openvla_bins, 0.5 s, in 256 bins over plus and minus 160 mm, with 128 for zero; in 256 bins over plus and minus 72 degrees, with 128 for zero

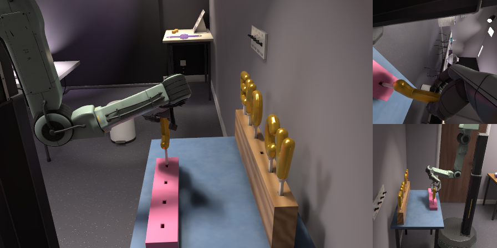R -82 -25 1199, 28 29 91, -94 -9 32, 25, tips 20 33 148, 31 77 150, 9 76 150, -14 51 67. Base. Camera 670, -4 -92 -39

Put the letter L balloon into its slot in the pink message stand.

129 136 134 127 127 129 22 128 128 128 128 128 128 128 128 128 128 128 128 128 128 128
